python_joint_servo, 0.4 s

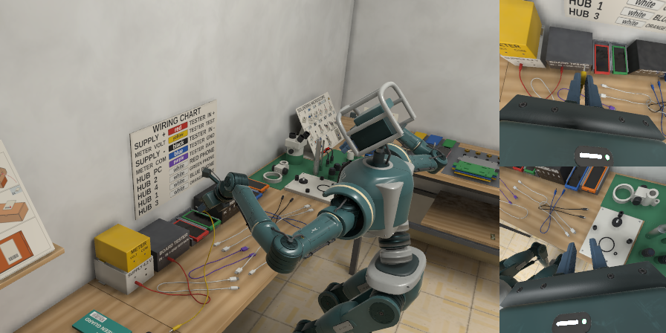R joints 116 119 -82 130 -64 82 -20, 292 -390 259, 54 39 -74, 59 -81 -1, 26. L joints 95 85 -78 118 -101 64 27, 492 372 249, 69 -10 -71, -14 -99 0, 10. Torso joints 296. Base. Camera -373 1526 1087, 46 -78 -43, -85 -53 4
right.servo_j([2.021, 2.085, -1.434, 2.270, -1.114, 1.434, -0.344])
right.gripper.move(0.026)
left.servo_j([1.650, 1.484, -1.359, 2.052, -1.767, 1.124, 0.477])
left.gripper.move(0.010)
torso.move(0.296)
base.move(0.000, 0.000, 0.000)

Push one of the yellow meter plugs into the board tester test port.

right.servo_j([2.018, 2.084, -1.431, 2.269, -1.112, 1.433, -0.345])
left.servo_j([1.532, 1.372, -1.537, 2.034, -2.050, 0.989, 0.739])
left.gripper.move(0.000)
